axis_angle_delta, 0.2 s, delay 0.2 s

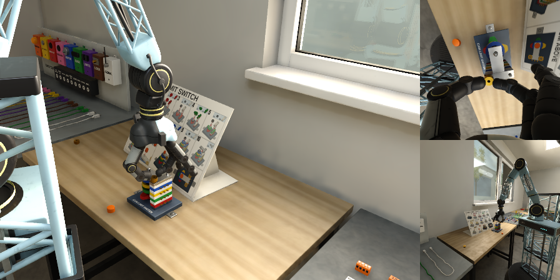R 228 -378 117, 0 0 -100, 16 -99 0, 13, tips 0 -21 159, 30 94 176, 0 15 160, -30 105 172. Camera -610 -166 636, 83 -37 -43, -39 -92 3

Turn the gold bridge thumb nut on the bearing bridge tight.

position: -0.4 0.1 -0.1; rotation: 0.00 0.00 -1.00 49.0; gripper: 0.0; thumb: 0.0 1.6 -1.0; index: 0.0 0.0 0.0; middle: 0.0 -2.4 -1.5; ring: 0.0 0.0 0.0
